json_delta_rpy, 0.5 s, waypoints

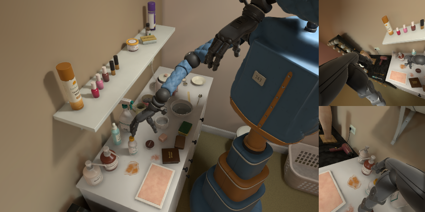R 574 -260 224, 8 24 -97, 94 -35 -1, 96, tips 17 -12 122, 29 105 124, 6 106 125, -18 107 121. L 364 -44 720, 0 0 -100, -100 0 0, 96, tips 17 13 122, 29 -106 124, 6 -107 125, -18 -107 121. Camera 837 408 1085, -34 -64 -69, -89 46 0

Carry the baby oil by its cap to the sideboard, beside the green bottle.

{"right": {"position": {"x": 0.1, "y": -0.2, "z": -0.2}, "rotation": {"roll": 0.1, "pitch": 0.1, "yaw": 0.1}, "thumb": {"thumb_x": -0.3, "thumb_y": 0.6, "thumb_z": 0.3}, "index": {"index_x": 0.0, "index_y": 1.4, "index_z": 0.4}, "middle": {"middle_x": 0.0, "middle_y": 0.0, "middle_z": -0.1}, "ring": {"ring_x": 0.1, "ring_y": -0.3, "ring_z": -0.1}}, "left": {"position": {"x": 0.0, "y": 0.1, "z": 0.0}}}
